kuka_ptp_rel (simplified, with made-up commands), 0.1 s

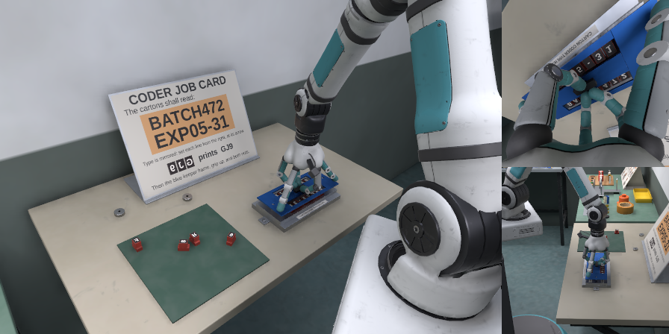R joints 48 25 122 -1 33 -24, 349 -329 46, -1 0 -100, 91 -41 -1, 11, tips 0 -12 132, 109 -36 132, 7 12 132, -7 12 133, -108 -35 134. Torso joints 701. Camera 174 427 604, 33 -77 -55, -90 -43 6

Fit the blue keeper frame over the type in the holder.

PTP_REL {A1 0.02, A2 0.27, A3 -0.01, A4 -0.01, A5 -0.26, A6 -0.01}
GRIP(0.0)
